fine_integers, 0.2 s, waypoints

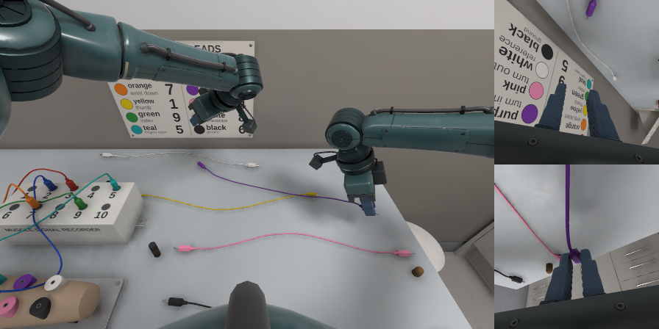R 421 -275 74, -19 -45 -87, 93 -36 -1, 13. L 618 121 186, 48 55 -68, -75 66 1, 28. Base. Head 0 42. Camera 113 0 481, 74 0 -67, 0 -100 0
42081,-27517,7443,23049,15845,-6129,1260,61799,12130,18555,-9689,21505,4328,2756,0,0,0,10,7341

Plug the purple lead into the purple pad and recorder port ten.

42085,-27511,7442,23044,15845,-6130,0,61149,13109,15059,-9063,21715,4065,2756,-11,12,3,6,7342
